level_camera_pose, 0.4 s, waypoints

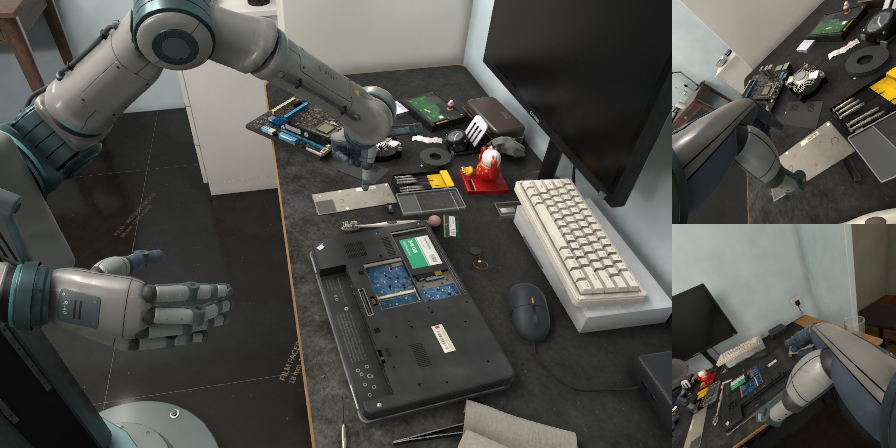R -171 422 378, 52 48 71, 82 -5 -57, 93, tips 15 -10 122, 21 103 119, 4 105 123, -13 105 119, -28 101 98. L 41 620 837, -1 100 1, 21 1 -98, 43, tips 15 -5 122, 15 -90 122, 6 -36 86, -8 -31 78, -18 -33 70. Camera 691, -1 67 74, 100 1 0
R457605344552548571582495443093t500500500i500500500m500500500r500500500l500500500 L510655459499600501521501402043t500500500i500500500m500500500r500500500l500500500

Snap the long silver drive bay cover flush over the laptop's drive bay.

L510655459499600501521501402054t500506500i503493498m498487518l500500501
